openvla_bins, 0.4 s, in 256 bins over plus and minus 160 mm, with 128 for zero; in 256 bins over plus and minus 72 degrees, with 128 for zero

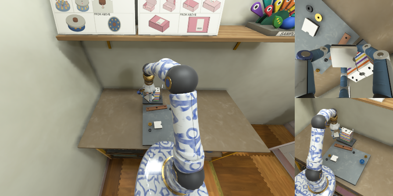R 13 -2 777, 2 68 74, -20 -72 67, 64, tips 0 -42 147, 36 20 146, -33 19 146. Base. Camera 776, 0 -66 -75

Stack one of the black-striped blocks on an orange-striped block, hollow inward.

144 73 133 128 102 98 89 128 128 128 128 128 128 128 129 128 128 128 128
